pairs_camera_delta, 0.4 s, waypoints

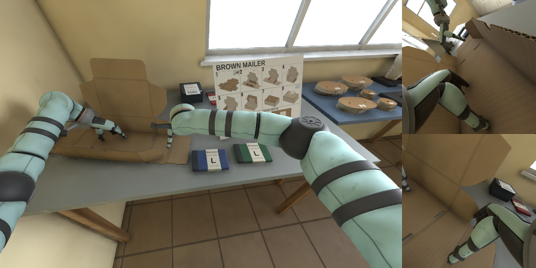R -127 12 585, -37 69 63, -4 -68 73, 61, tips 13 -10 103, 8 91 102, 5 36 62. L -362 18 604, 1 64 76, -99 12 -10, 55, tips 13 10 102, 11 -78 106, 5 -37 62. Base. Head -3 30. Camera 454, 1 -71 -70

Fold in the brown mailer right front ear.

R: position x=-31 y=+33 z=-14 rotation rx=+1.2 ry=-3.9 rz=+7.0 grip=-2 thumb thumb_x=+0 thumb_y=-1 thumb_z=+0 index index_x=+7 index_y=-1 index_z=+1 middle middle_x=+0 middle_y=+0 middle_z=+0 | L: position x=-1 y=+13 z=+13 rotation rx=-0.8 ry=-1.0 rz=+0.3 grip=-15 thumb thumb_x=+4 thumb_y=-4 thumb_z=+1 index index_x=+3 index_y=+2 index_z=+0 middle middle_x=+0 middle_y=+1 middle_z=+1 | base forward=+0 left=+0 turn_left=+0.1 | head pan=-0.2 tilt=+0.0
